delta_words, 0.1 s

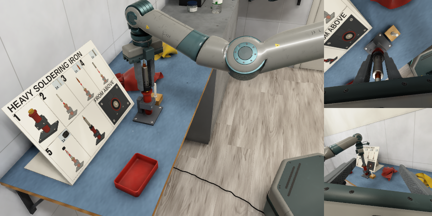R 312 389 1155, -94 7 -34, -30 29 91, 128. L -80 578 835, -1 100 0, 81 0 58, 35. Camera 721, -3 64 77, 100 4 0

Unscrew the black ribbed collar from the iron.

R right 0 tipaway 0 L up 1 tipaway 0 open 10
